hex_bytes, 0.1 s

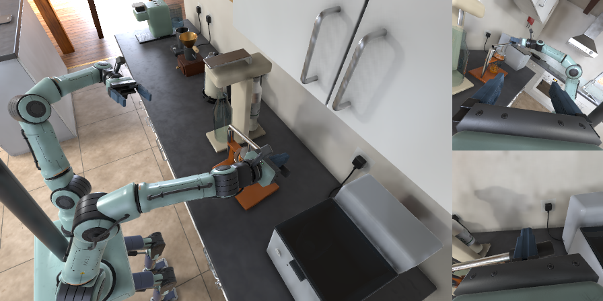R 164 580 439, 78 31 54, 57 0 -82, 0. L -334 563 702, 72 7 -69, -63 -34 -70, 94. Camera 1762, -1 78 63, 100 1 0

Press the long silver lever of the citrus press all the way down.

800800800800800800FF4800800800800800800000
